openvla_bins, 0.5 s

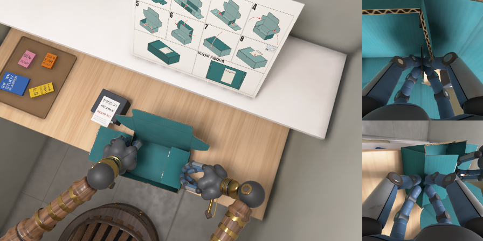R 25 208 1024, -68 -7 73, -28 -89 -35, 17, tips 0 -18 179, 19 2 179, 0 19 179, -18 0 179. L -204 104 1081, 14 -23 96, -87 43 23, 8, tips 0 13 176, 12 -3 179, -1 -15 176, -12 1 179. Base. Camera 1134, 0 -22 -97

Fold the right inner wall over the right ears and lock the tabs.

128 128 128 128 128 128 3 128 128 128 127 126 127 128 127 127 128 128 128 126 127 86 123 134 129 46 128 141 130 145 129 127 128 115 129 111 128 127 128 128 128
